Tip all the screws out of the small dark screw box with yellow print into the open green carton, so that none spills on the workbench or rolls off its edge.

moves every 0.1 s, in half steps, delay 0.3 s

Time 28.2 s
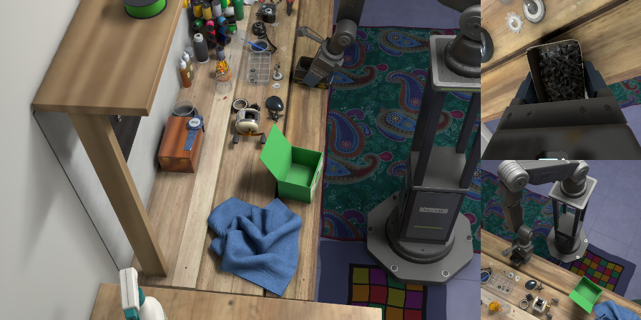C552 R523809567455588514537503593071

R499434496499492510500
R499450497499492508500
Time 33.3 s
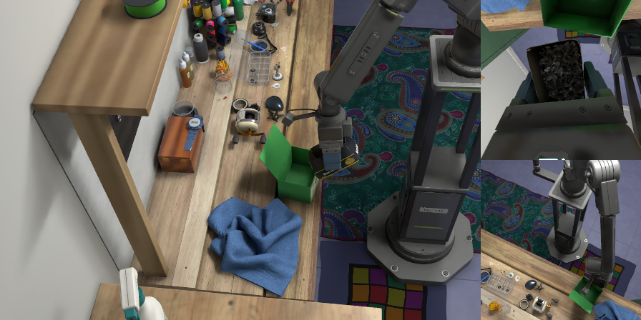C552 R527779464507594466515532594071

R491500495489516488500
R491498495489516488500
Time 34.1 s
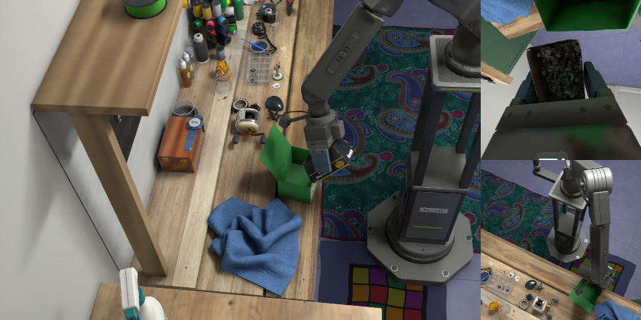C552 R525780461515586452540539583072

R490498497487516489500
R490496497485516489500
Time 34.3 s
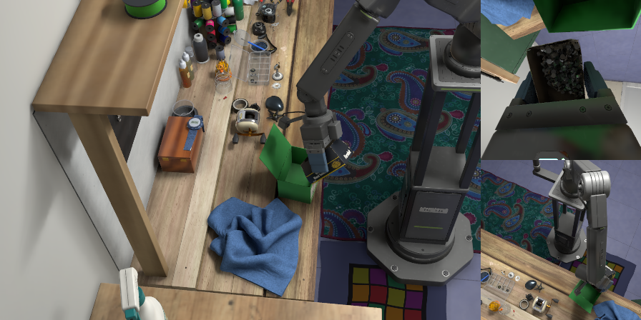C552 R523780461515584447546541579072

R490496499485514489500
R489496501485514489500
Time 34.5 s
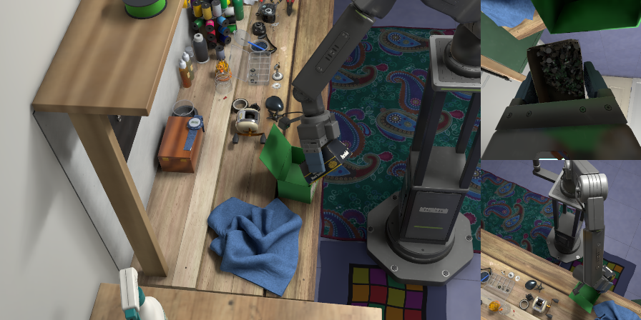C552 R522780460516580443552543574072

R489496501485514489500
R487494500485516489500
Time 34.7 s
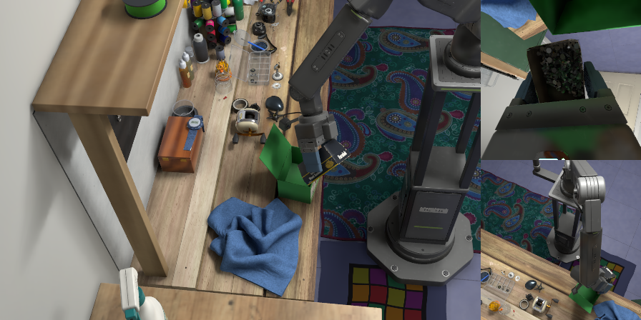C552 R521780460515577438558544568072

R489494501483516488500
R489492501482516490500
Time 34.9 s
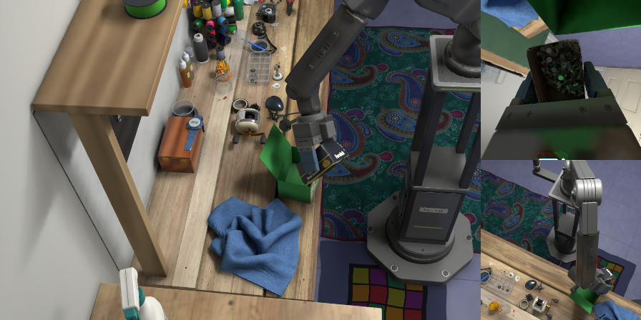C552 R520780460515573433563545563072

R489492501482514492500
R489492503480514491500
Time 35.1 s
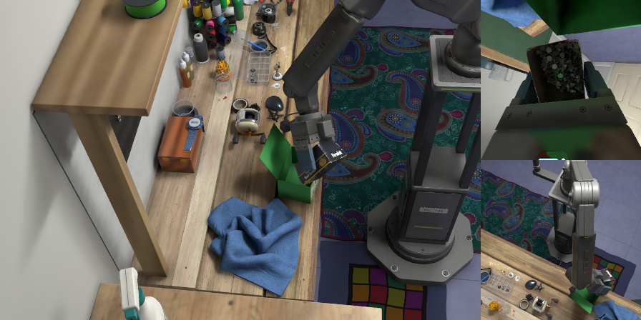C552 R519780460514568428569546557072

R488494505478516489500
R488494505478516491500
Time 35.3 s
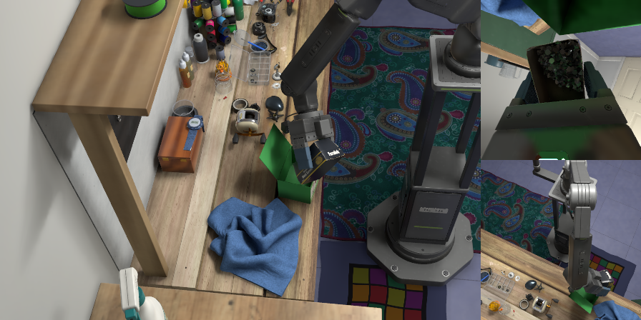C552 R518779460512563423574546549072

R491492503478516491500
R490492505478516491500
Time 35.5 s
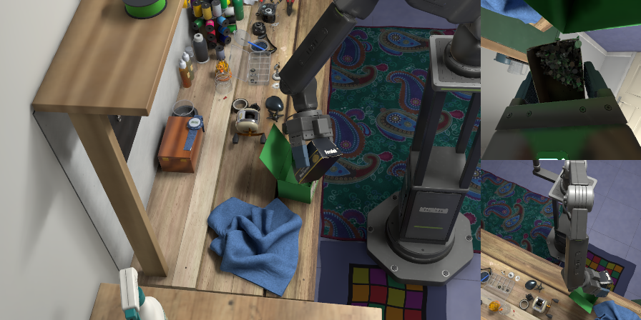C552 R516779460509555417579547540072

R489494507475516492500
R489496507475516492500
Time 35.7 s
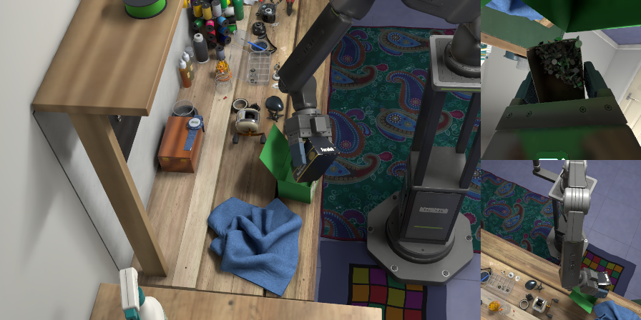C552 R515778460507550414581547534072

R491496508473516493500
R491494508471516493500
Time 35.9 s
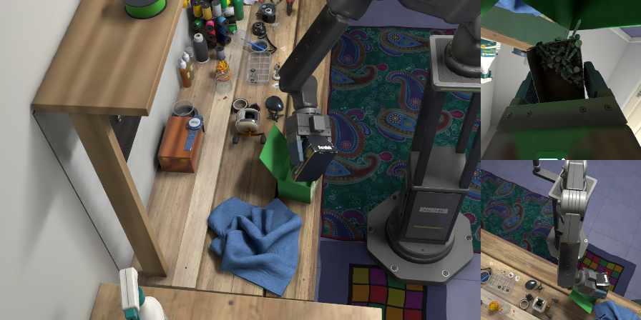C552 R514777461503543410585547525072

R493496510470516495500
R493496510470516495500
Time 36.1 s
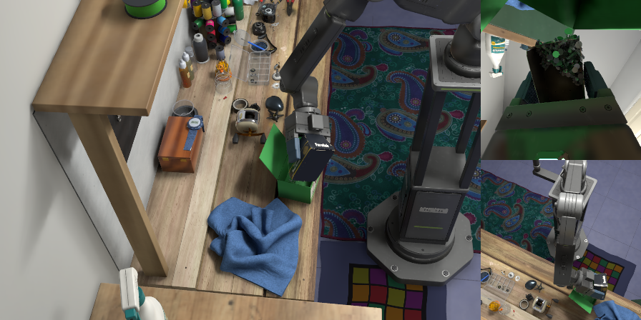C552 R513777461498532405588546513072

R493496510470516495500
R495494509468514496500
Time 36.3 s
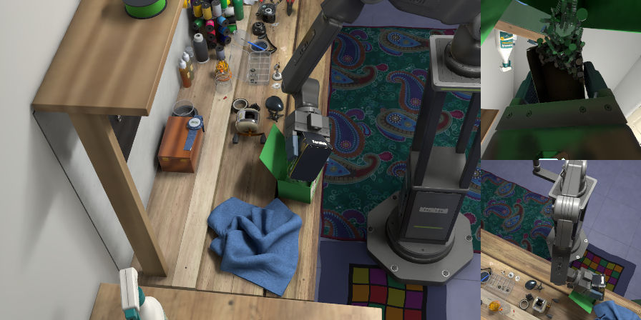C552 R512777462494524403589545506072

R496492511467514498500
R497488510466514500500
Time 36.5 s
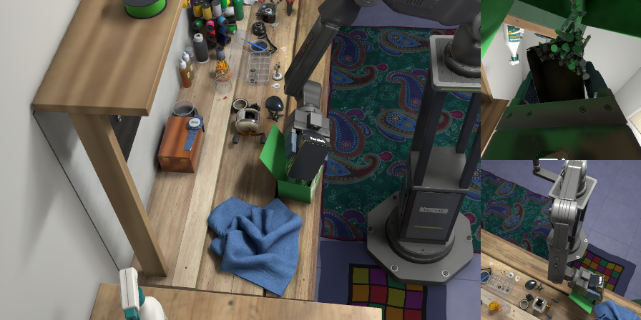C552 R511777463488514402590543495071

R497486510466514500500
R499484510465512499500
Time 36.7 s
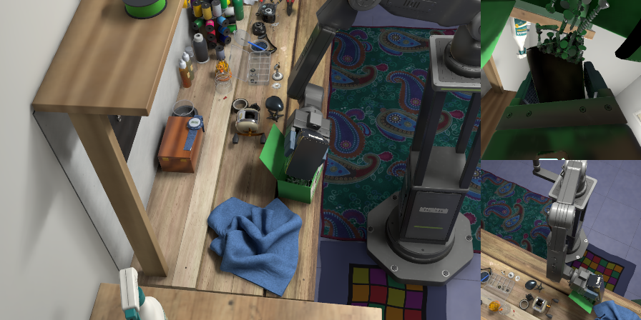C552 R511776464483503402590541486071

R499482510465512499500
R499480510466510502500
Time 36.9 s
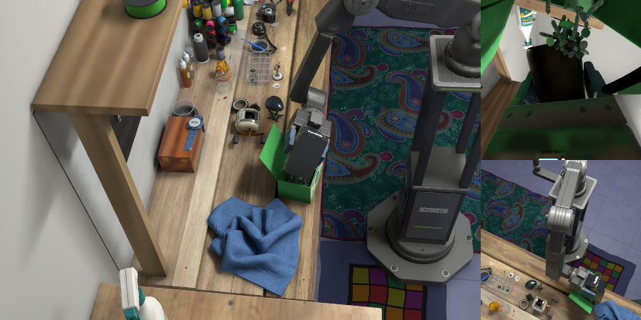C552 R510775465477489403589538474071

R501480509465510504500
R502482507470508503500
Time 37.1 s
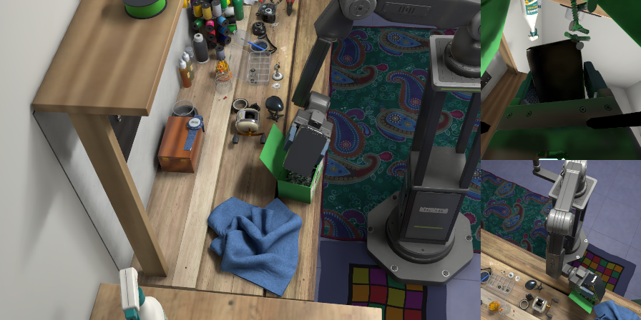C552 R510773466473480406588534468071

R503486503476506503500
R502490501487504502500
